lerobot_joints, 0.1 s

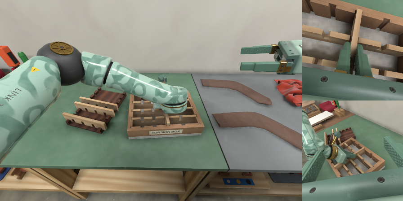R joints 71 50 -36 91 -79 74 -65, 577 -184 856, 28 93 -24, 96 -29 -1, 110. L joints 107 8 -117 92 -154 89 86, 599 40 609, 66 17 -73, 26 -97 1, 10. Torso joints 276. Base. Head 11 43. Camera 169 16 1018, 72 14 -68, 19 -98 0
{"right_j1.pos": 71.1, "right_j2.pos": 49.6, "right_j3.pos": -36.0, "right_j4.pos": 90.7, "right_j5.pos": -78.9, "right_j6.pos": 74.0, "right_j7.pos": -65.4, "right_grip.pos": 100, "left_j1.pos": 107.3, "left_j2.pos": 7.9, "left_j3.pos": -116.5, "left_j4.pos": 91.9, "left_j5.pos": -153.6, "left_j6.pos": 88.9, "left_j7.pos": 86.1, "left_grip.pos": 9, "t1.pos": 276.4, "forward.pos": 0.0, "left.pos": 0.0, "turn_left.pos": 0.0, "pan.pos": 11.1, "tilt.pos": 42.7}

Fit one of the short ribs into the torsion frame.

{"right_j1.pos": 71.6, "right_j2.pos": 49.2, "right_j3.pos": -36.2, "right_j4.pos": 89.9, "right_j5.pos": -79.0, "right_j6.pos": 74.4, "right_j7.pos": -65.7, "right_grip.pos": 100, "left_j1.pos": 105.2, "left_j2.pos": 7.7, "left_j3.pos": -116.8, "left_j4.pos": 90.3, "left_j5.pos": -153.3, "left_j6.pos": 87.2, "left_j7.pos": 85.9, "left_grip.pos": 0, "t1.pos": 275.0, "forward.pos": 0.0, "left.pos": 0.1, "turn_left.pos": 0.0, "pan.pos": 11.1, "tilt.pos": 42.7}
